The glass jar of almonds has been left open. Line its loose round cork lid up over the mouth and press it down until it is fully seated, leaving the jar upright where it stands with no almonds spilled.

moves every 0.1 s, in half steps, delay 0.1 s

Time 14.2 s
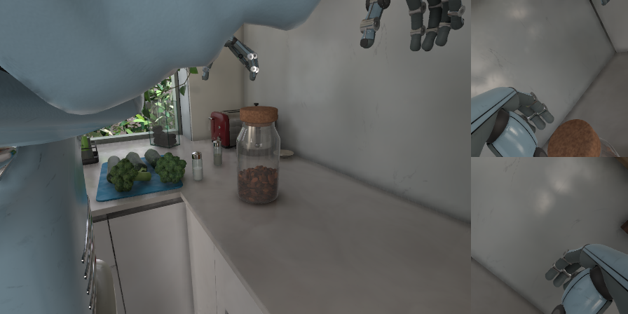C518 R562488356500600500589500546108t516523626i525655627m507655627r489656622l472656603e542471269 L497500441499600495400498496108t516477626i525345627m506344627r488344623l472344603e396486424

hold
hold
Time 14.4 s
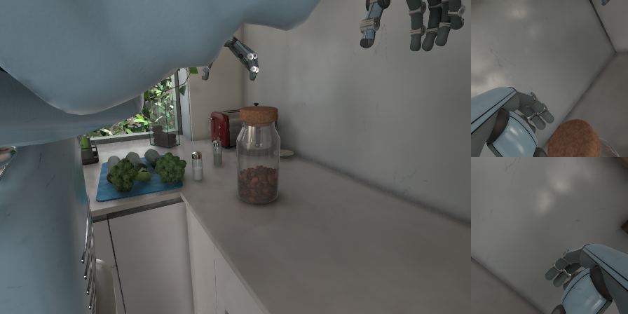C518 R562488356500600500589500546108t516523626i525655627m507655627r489656622l472656603e542471269 L497500441499600495400498496108t516477626i525345627m506344627r488344623l472344603e396486424

done
